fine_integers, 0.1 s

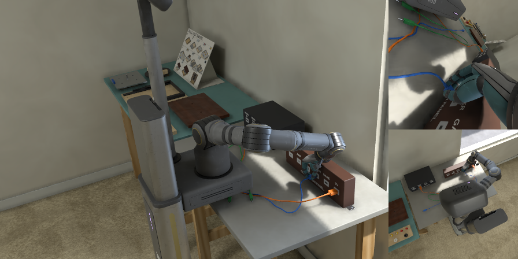R 394 -146 63, 4 1 -100, -18 98 1, 9, tips 15 30 104, 21 51 106, 6 52 106. Base. Camera -466 -1385 1080, 28 84 -46, 92 -38 -12
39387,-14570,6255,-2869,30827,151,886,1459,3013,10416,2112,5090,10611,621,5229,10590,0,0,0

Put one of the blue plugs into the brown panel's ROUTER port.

40549,-14925,6270,-2775,30751,83,0,1480,4494,9844,1807,3898,10179,496,4076,10121,5,-1,-1
